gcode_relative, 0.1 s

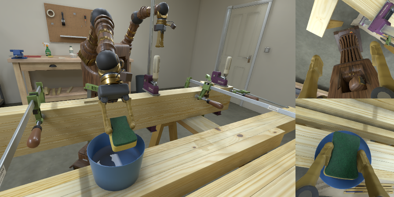R 495 -720 965, 44 -47 -76, -73 -69 0, 49. L 430 -27 1180, 0 0 -100, 0 -100 0, 100. Camera 668 -1054 1187, -26 90 -34, 95 30 6

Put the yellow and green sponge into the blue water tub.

T1 G91 G1 X0.0 Y0.0 Z0.0 A0.0 B0.0 C0.0 S47.8
